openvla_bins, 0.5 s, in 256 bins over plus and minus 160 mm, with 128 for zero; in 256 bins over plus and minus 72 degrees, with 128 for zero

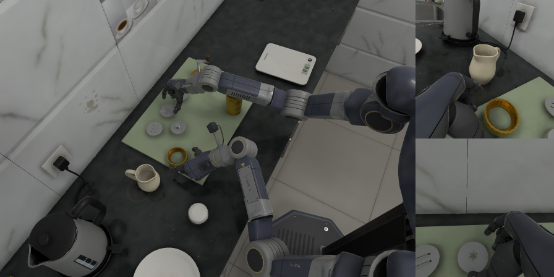R -143 -134 1142, -36 66 66, -57 -72 40, 45, tips 15 6 124, 15 88 125, 6 43 75, -10 40 66, -21 39 60. L -83 72 1027, -48 -9 87, 71 -63 32, 64, tips 15 6 124, 15 -100 125, 7 -44 74, -10 -40 66, -21 -39 60. Base. Camera 1881, -3 -49 -87

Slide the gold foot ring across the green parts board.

128 128 128 128 128 128 121 128 128 128 128 128 128 128 128 128 128 128 128 128 128 128 126 127 133 128 128 128 143 128 121 130 128 133 130 128 128 127 128 127 127 128 128 127 128 128 128
